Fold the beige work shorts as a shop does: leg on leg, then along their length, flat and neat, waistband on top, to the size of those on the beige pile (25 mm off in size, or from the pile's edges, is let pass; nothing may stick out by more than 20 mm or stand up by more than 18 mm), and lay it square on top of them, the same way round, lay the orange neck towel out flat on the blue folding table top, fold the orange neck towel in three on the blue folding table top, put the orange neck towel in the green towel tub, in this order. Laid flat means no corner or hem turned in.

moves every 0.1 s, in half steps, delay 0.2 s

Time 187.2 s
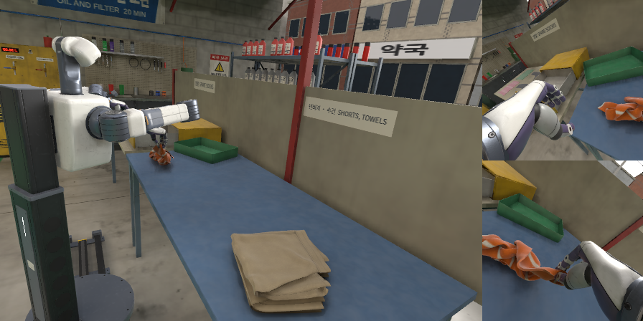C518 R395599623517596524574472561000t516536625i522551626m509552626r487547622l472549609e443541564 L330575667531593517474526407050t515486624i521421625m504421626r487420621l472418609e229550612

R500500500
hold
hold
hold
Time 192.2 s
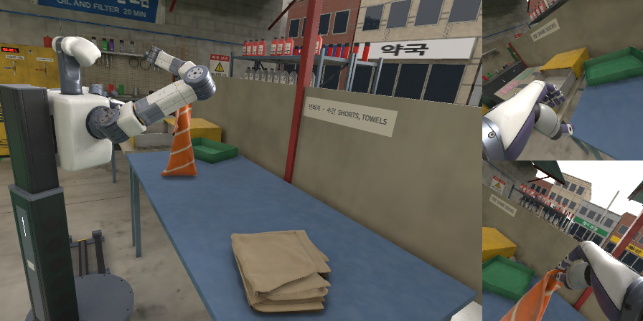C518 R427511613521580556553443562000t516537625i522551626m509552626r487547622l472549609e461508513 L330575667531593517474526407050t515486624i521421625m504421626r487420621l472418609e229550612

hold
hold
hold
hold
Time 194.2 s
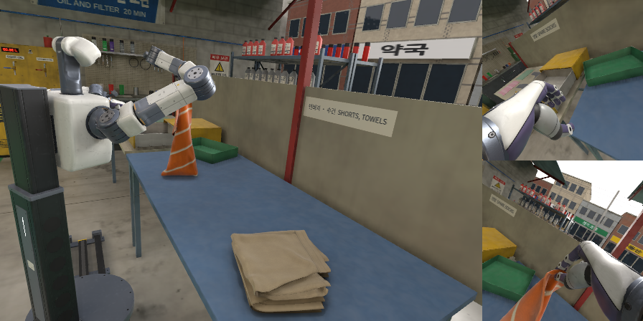C518 R427511613521580556553443562000t516537625i522551626m509552626r487547622l472549609e461508513 L330575667531593517474526407050t515486624i521421625m504421626r487420621l472418609e229550612

hold
hold
hold
hold
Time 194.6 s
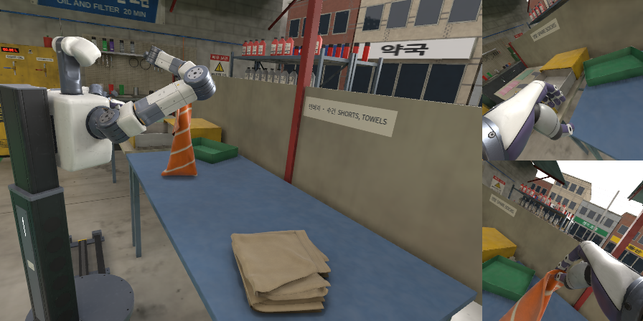C518 R427511613521580556553443562000t516537625i522551626m509552626r487547622l472549609e461508513 L330575667531593517474526407050t515486624i521421625m504421626r487420621l472418609e229550612

hold
hold
hold
hold
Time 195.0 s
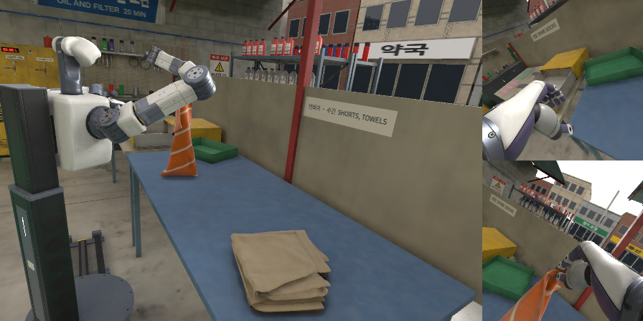C518 R427511613521580556553443562000t516537625i522551626m509552626r487547622l472549609e461508513 L330575667531593517474526407050t515486624i521421625m504421626r487420621l472418609e229550612

hold
hold
hold
hold
hold
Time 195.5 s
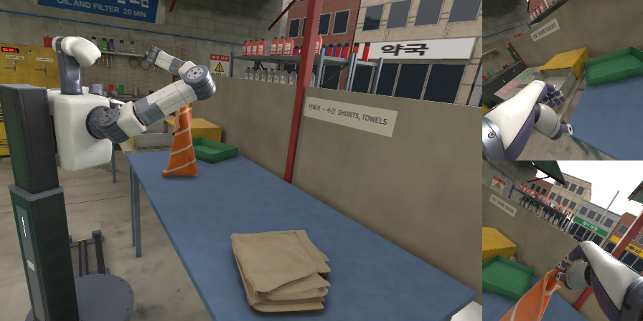C518 R427511613521580556553443562000t516537625i522551626m509552626r487547622l472549609e461508513 L330575667531593517474526407050t515486624i521421625m504421626r487420621l472418609e229550612

hold
hold
hold
hold
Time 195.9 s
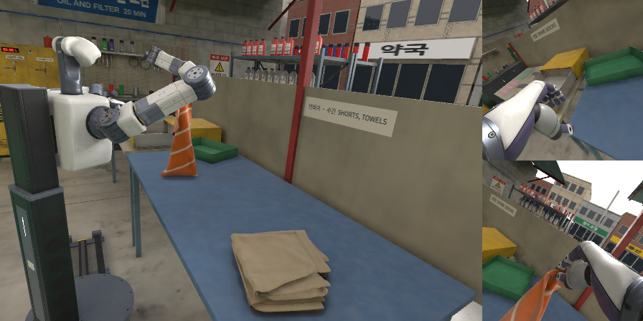C518 R427511613521580556553443562000t516537625i522551626m509552626r487547622l472549609e461508513 L330575667531593517474526407050t515486624i521421625m504421626r487420621l472418609e229550612

hold
hold
hold
hold
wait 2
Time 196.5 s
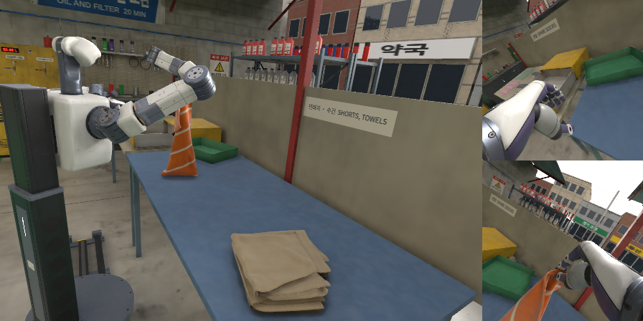C518 R427511613521580556553443562000t516537625i522551626m509552626r487547622l472549609e461508513 L330575667531593517474526407050t515486624i521421625m504421626r487420621l472418609e229550612

R501498504500506500500 L509496492499496496500t500503500i500497500m500497500r500497500l500497500
R502496509498512501500 L520490484501492492500t500510500i500490500m500490500r500490500l500490500
R503494513498516501500 L528488477501490489500
R505494512500518500500 L531488477500490487500
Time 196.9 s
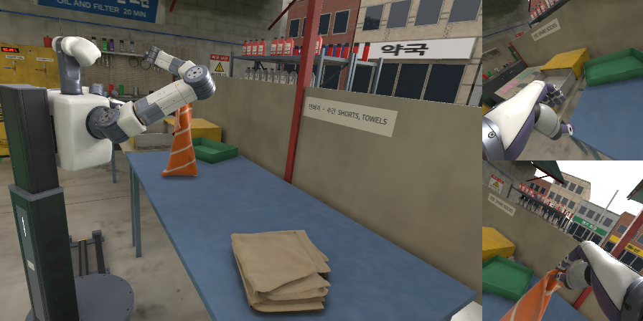C518 R427510613522580556555443561000t516537625i522551626m509552626r487547622l472549609e461508513 L331575666533593517476526407053t515487624i521419625m504419626r487418621l472416609e229550613

R505494512500520500500 L535486474499490486500
R506492513500522500500 L537484472500490484500
R506492516500524500500 L540482467499488483500
R506492516500526500500 L540482467499486483500
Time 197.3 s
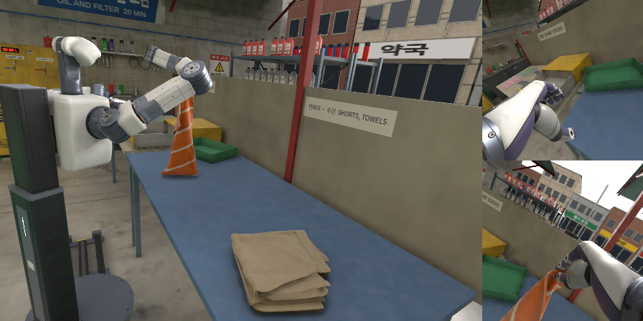C518 R428509616528581552562444554000t516537625i522551626m509553626r487547622l472549609e457504518 L338572661540590520485528405069t515495624i521411625m504411626r487410621l472408608e232550616

R505492519500528500500m496486493 L545482466499486483500
R506490521500528500500 L548482464499486480500e549494538
R506490521500528503500 L552480460499486480500e555492542
R508490519500530503500e457472536 L552478460501484479500e567490544
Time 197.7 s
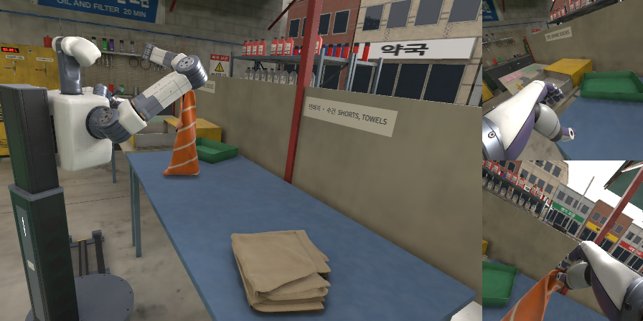C518 R430508619537581546571444542000t515537625i522551626m507553627r487547622l472549609e452499525 L347568655549584524497528404069t515495624i521411625m504411626r487410621l472408608e239549622

R508490522500532500500e446464532 L555476457499484477500
R508490522500532500500e440462528 L555476457499484477500
R508488522500532500500e436466529 L555478457499484477500
R509488524500532503500e434470530 L557478456499482477500
